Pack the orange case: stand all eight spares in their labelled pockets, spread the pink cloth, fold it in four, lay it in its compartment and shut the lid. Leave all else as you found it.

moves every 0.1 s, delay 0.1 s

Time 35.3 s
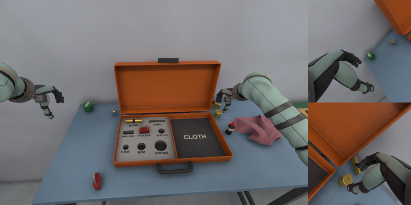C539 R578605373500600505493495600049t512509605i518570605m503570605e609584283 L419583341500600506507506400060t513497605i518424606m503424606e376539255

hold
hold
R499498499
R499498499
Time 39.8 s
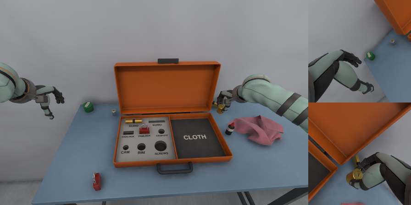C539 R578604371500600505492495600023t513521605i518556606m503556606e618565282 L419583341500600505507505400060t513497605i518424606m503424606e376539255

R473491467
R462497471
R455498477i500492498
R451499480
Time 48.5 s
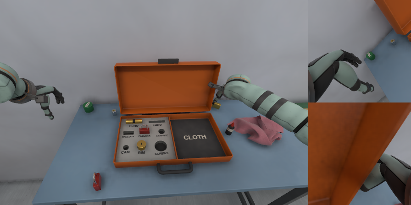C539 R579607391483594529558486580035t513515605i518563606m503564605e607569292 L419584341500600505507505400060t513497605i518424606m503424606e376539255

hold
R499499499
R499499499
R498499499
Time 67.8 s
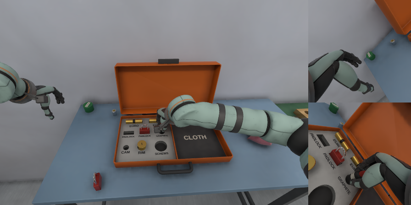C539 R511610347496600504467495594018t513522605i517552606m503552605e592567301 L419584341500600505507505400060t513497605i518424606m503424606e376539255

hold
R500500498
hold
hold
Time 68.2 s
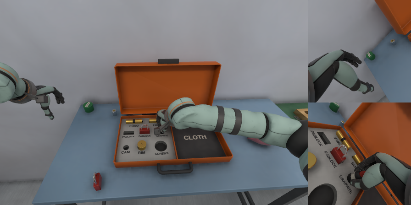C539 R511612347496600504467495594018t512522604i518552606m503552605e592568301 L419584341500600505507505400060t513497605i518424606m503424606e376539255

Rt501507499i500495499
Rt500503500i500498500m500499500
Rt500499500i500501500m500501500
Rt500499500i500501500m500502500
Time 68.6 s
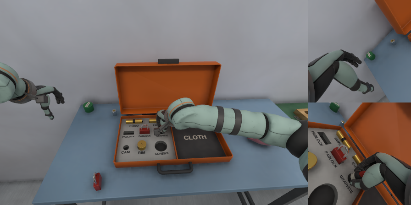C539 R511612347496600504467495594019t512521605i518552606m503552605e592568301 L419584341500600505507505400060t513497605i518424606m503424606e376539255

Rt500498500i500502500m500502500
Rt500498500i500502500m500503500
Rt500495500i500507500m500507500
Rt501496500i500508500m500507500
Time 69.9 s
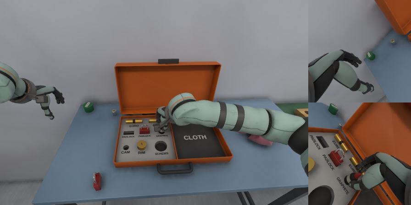C539 R511606347496600504467495594032t512517605i517562605m503562605e592565301 L419584341500600505507505400060t513497605i518424606m503424606e376539255

R501473486500493500500
R501486478500486500500
R497494475500483500500
R491497475500482500500
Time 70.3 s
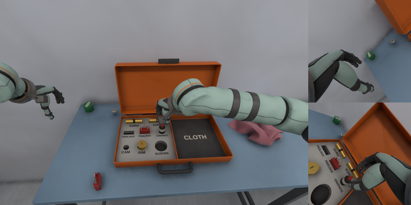C539 R511595341496600504457495590034t512516605i517563605m503562606e596557301 L419584341500600505507505400060t513497605i518424606m503424606e377539255

R484499477500482500500
R478499479500482500500
R475499480500482500500
R475499480500482500500
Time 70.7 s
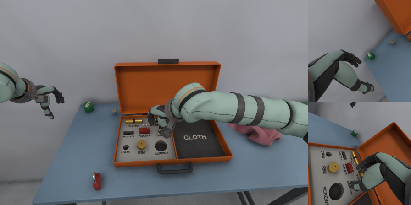C539 R504595331495600503434494575034t512516605i517563605m503562606e595559301 L419583341500600505507505400060t513497605i518424606m503424606e376539255

R476499480500482500500
R476498481500483500500
R476498481500483500500
R476498480500482501500
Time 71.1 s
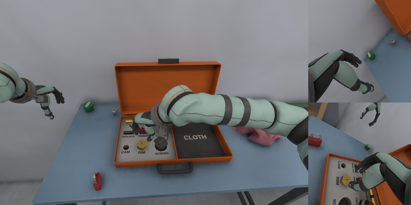C539 R493595323495600502416495554034t512516605i517563605m503562606e588560304 L419583341500600505507505400060t513497605i518424606m503424606e376539255

R476499480500482501500
R476499480500482500500
R476498480500482500500
R475498480500482500500
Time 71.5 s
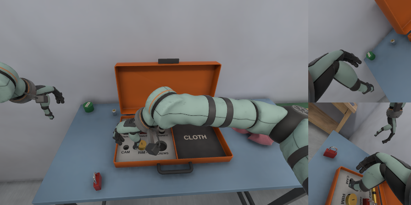C539 R482595314495600501405495529034t512516605i517563605m503562606e580562306 L419583341500600505507505400060t513497605i518424606m503424606e376539255

R476499480500482500500
R476499481500482501500
R476498481501483501500
R477499481501483500500
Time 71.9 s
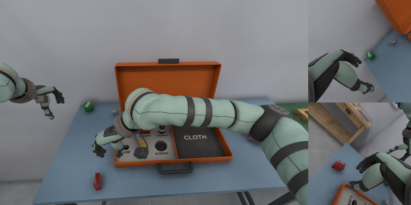C539 R471595306495600499400495502034t512516605i517563605m503562606e568563308 L419584341500600505507505400060t513497605i518424606m503424606e377539255

R480504483500484500500
R484509486500486501500
R490516490500492501500
R496520494500497500500
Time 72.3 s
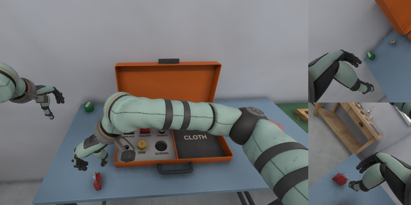C539 R461597299495600499403495478034t512516605i517563605m503563606e558566308 L419584341500600505507505400060t513497605i518424606m503424606e377539255

R499513497
hold
R501499499
hold
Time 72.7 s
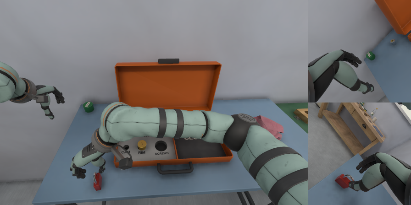C539 R460603297495600498403495475034t512516605i517563605m503563606e556570307 L419583341500600506507505400060t513497605i518424606m503424606e377539255

R501500499
R501507499
R502515498
R502518498
R501518499501500501500
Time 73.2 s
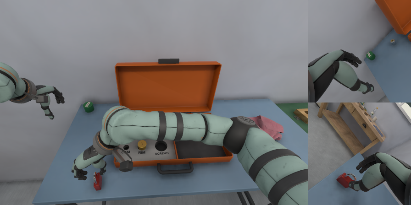C539 R460607297495600498403495475034t512516605i517563605m503563606e556572306 L419584341500600505507505400060t513497605i518424606m503424606e377539255

R500517499
R501514499
R501507499
hold
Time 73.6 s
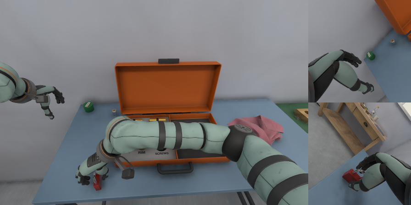C539 R460615297494600499403494475034t512516605i517563605m503563606e557578304 L419583341500600505507505400060t513497605i518424606m503424606e377539255

hold
Rt500504500i500498500m500497500
Rt500506500i500496500m500494500
hold
Rt500505500i500496500m500494500
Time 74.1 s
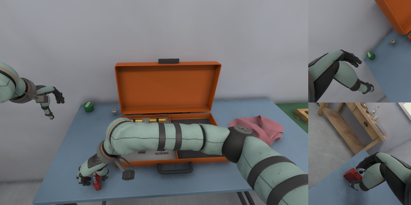C539 R460616297494600499403494475029t512519605i517561605m503560606e557578304 L419583341500600505507505400060t513497605i518424606m503424606e377539255

Rt500505500i500496500m500494500
Ri500496500m500494500
Rt500502500i500496500m500494500
Rt500499500i500496501m500494500
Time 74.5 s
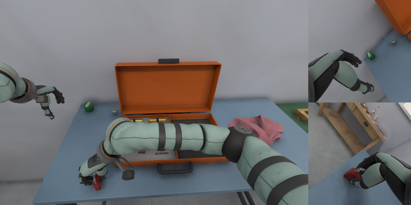C539 R460616297494600499403494475018t512524605i517556605m503553606e557578304 L419584341500600505507505400060t513497605i518424606m503424606e377539255

Ri500496500m500499499
Ri500495500
Ri500493499
hold
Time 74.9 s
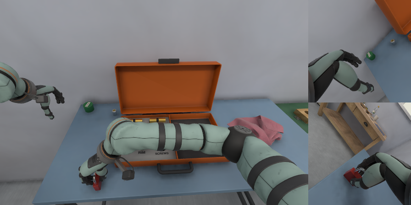C539 R460616297494600499403494475015t512523605i517552605m503550605e557578304 L419584341500600505507505400060t513497605i518424606m503424606e377539255

Rt500505499i500499499m500499500
Rt501511497i500497498m500497499
Rt502515496i500495498m501496499
Ri500493497
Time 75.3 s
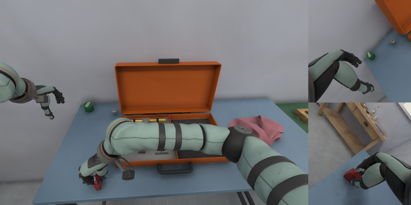C539 R460616297494600499403494475013t512524605i517550605m503550605e557578304 L419584341500600505507505400060t513497605i518424606m503424606e377539255

R501496499
R502485500i499492497m500496498
R502473501
R503470505500501500500
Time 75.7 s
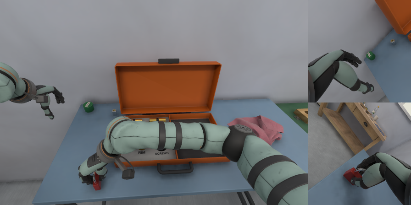C539 R460613297494600499403494475012t513526604i518550605m504550605e557577305 L419584341500600505507505400060t513497605i518424606m503424606e377539255

R505473508500503500500
R506481509500509500500e505491503
R505488510500515500500
R505493511500518500500
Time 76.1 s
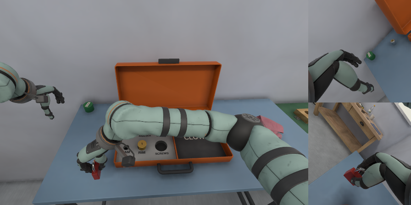C539 R461603301494600499402494482012t513526604i517550605m504550605e559570307 L419583341500600505507505400060t513497605i518424606m503424606e377539255

R506494511500518500500
R506495512500518500500
R507497514500518500500
R507498515500518500500
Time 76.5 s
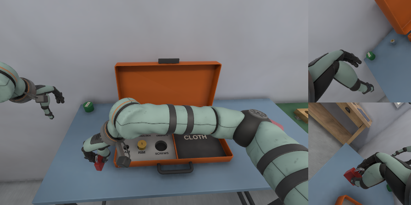C539 R463601306495600501401495509012t513526604i517550605m504550605e562567308 L419583341500600506507506400060t513497605i518424606m503424606e377539255

R507498515500517500500
R508498515501517500500
R508498515501518500500
R507498515500518501500
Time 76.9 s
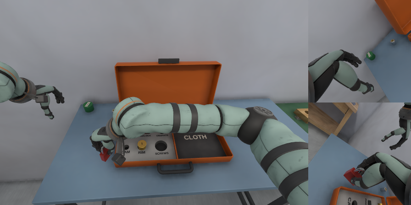C539 R466601314495600502407495536012t513526604i517550605m504550605e564565308 L419583341500600505507505400060t513497605i518424606m503424606e377539255

R507498516500518500500
R507498516500518500500
R507498515500518500500
R507498515501518500500
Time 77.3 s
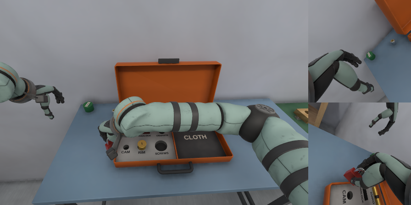C539 R469600321495600503420494560012t513526604i517550605m504550605e564563308 L419583341500600505507505400060t513497605i518424606m503424606e377539255

R507498515501518500500
R508498515500518500500
R507498515500517500500
R507498515500517500500
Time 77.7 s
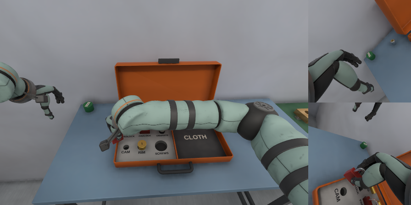C539 R472600328496600504440494580012t513526604i517550605m504550605e562561309 L419583341500600505507505400060t513497605i518424606m503424606e377539255

R507498516500518500500
R507498516501518500500
R507498514501518500500
R507500513500518500500
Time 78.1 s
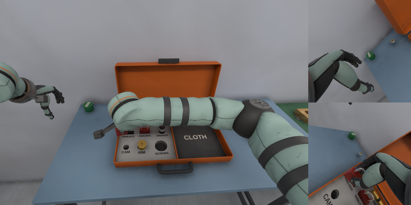C539 R474601336498600505463494593012t513526604i517550605m504550605e559560309 L419583341500600505507505400060t513497605i518424606m503424606e377539255

R507502512500517500500
R506505511500515500500
R504508509500511500500
R504513506501506500500
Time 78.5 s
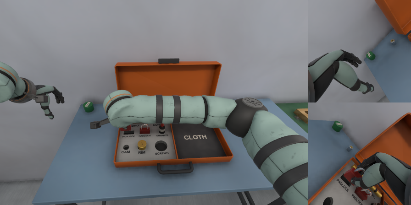C539 R477602342499600505488495599012t513526604i517550605m504549605e555559309 L419583341500600505507505400060t513497605i518424606m503424606e377539255

R503516503
R502511500500500500500t500512496i500493498m500496498
R501502499
hold
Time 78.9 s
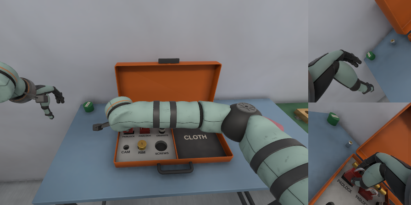C539 R477609344499600505493495600012t513526604i517550605m503549605e554562308 L419583341500600505507505400060t513497605i518424606m503424606e377539255

hold
R502500500500496500500
R503501500500493499500
R503500500500495499500
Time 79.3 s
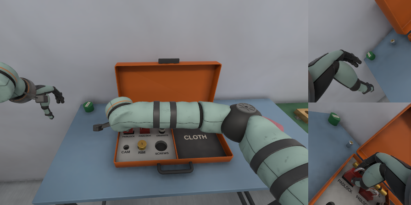C539 R477609344499600505491495599012t512526604i517550605m503550605e555563308 L419583341500600506507506400060t513497605i518424606m503424606e377539255

hold
hold
hold
hold
R501499498500501501500
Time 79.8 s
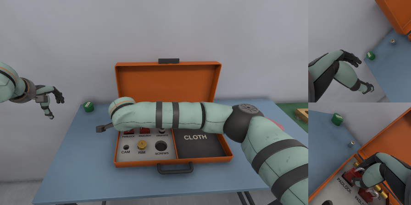C539 R478610345500600505487495599012t512526604i517550605m503550605e556563308 L419583341500600505507505400060t513497605i518424606m503424606e377539255

R500499497500503501500
R500500498
R501500498501501500500
R501501498
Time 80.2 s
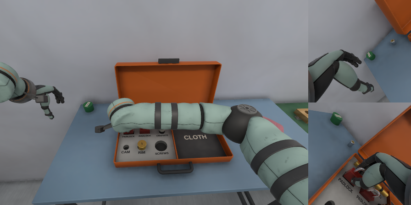C539 R477610344499600505489495599012t512526604i517550605m503550605e555564308 L419583341500600505507505400060t513497605i518424606m503424606e377539255

R501502499
R501505499
R501507499
R502504499
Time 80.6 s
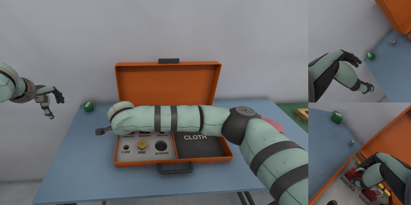C539 R477613344499600506490494599012t512526604i517550605m503550605e555565308 L419583341500600505507505400060t513497605i518424606m503424606e377539255

R502500499
hold
hold
Rt501506499i500496499m500497499 L502503509500494500500t500502500i500499500m500499500
Rt501500500i500499500m500499500 L503508519500488500500
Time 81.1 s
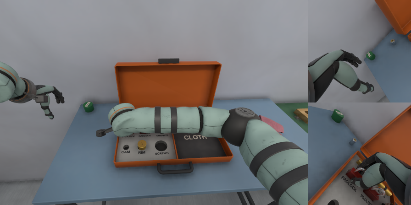C539 R478614344500600506490494599012t512526604i517550605m503550605e555566308 L419583341500600505507505400060t513497605i518424606m503424606e377539255

Rt500499500i500501500m500501500 L504511525500485500500
R501499499t500499500i500502500m500502500 L504512527500484501500
Rt500499500i500503500m500503500 L504512528501483501500
Rt500498500i500503500m500503500 L504512528501483501500
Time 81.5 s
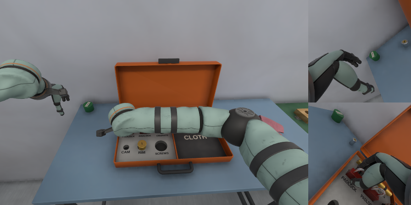C539 R478614344499600506490494599015t513524605i517551605m503551605e555566307 L420589352499600504528504404063t512498605i518423606m503423606e382543266

Rt500496500i500503500m500504500 L504512527501483500500
R501496499t500498500i500504500m500504500 L504512527501483500500
R502485499 L504512528501483501500
R504472499500499500500i500503500m500503500 L504512528501483501500
